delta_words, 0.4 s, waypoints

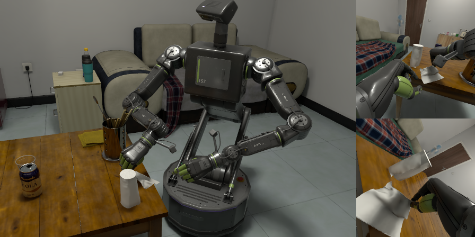R -170 713 968, -45 89 -8, -40 -28 -87, 0, tips 13 38 126, 17 50 125, 7 45 63, -10 43 56, -22 41 51. L 30 696 978, -72 62 30, 55 26 79, 9, tips 15 -30 124, 16 -64 126, 6 -44 74, -10 -40 66, -21 -39 59. Camera 1323, 2 43 90, 100 -5 0

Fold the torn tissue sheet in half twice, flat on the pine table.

R right 0 tipaway 0t502515495i502489496m500500501r500500500l500500500 L right 19 down 14 away 20 tipnear 12 cw 9 tipright 7 close 1t500500499i500500500m500500500r500500500l501500499
